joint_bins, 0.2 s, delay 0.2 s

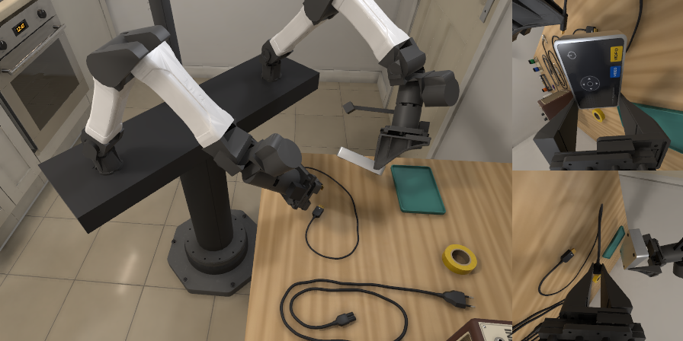R joints 24 31 107 -9 63 53, 482 3 89, 44 69 -57, 6 61 79, 14. L joints 5 43 74 33 55 40, 563 135 106, 36 -61 -71, -28 66 -70, 70. Camera 780 -448 681, -51 47 -72, 69 72 -2

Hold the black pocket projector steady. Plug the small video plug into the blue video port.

128 137 128 100 110 130 13 125 128 135 115 115 155 202
